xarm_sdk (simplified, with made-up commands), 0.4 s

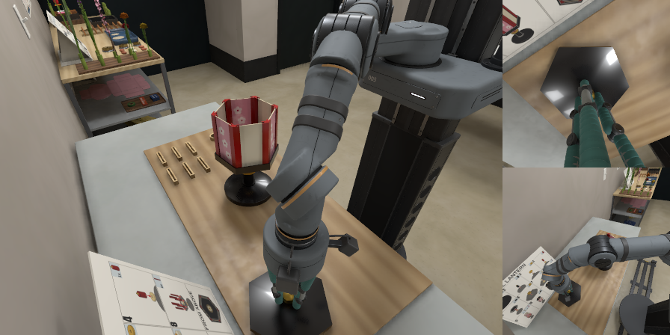R 620 228 52, 0 0 -100, 21 -98 0, 24. Base. Camera 809 422 594, -39 -67 -63, -85 53 -3
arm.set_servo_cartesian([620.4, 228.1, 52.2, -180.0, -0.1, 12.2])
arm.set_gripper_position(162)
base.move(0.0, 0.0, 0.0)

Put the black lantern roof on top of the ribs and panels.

arm.set_servo_cartesian([616.5, 213.6, 97.8, -180.0, -0.2, 14.5])
arm.set_gripper_position(99)
